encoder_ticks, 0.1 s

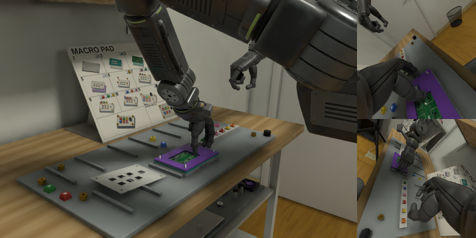R joints 119 80 -121 132 100 -48 -13, 392 -214 153, 0 0 -100, 50 87 0, 11, tips 15 23 90, 14 56 91, 6 36 62, -8 34 55, -18 33 50. L joints 118 17 -146 119 8 2 87, 384 9 44, -1 -1 -100, -5 100 -1, 41, tips 12 -13 104, 20 -65 105, 5 -67 105, -8 -35 49, -17 -32 46. Torso joints 669. Base. Camera -41 673 361, 58 -76 -30, -79 -61 3
3406,2960,668,3550,3181,1496,1903,11,15,23,90,14,56,91,6,36,62,-8,34,55,-18,33,50,3391,2247,384,3404,2137,2070,3038,41,12,-13,104,20,-65,105,5,-67,105,-8,-35,49,-17,-32,46,669,0,0,2048

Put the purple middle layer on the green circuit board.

3407,2960,668,3550,3181,1496,1903,11,15,23,90,14,57,91,6,36,62,-8,34,55,-18,33,50,3390,2248,384,3403,2136,2070,3037,44,12,-9,104,20,-66,105,5,-67,105,-8,-36,49,-17,-33,45,669,0,0,2048
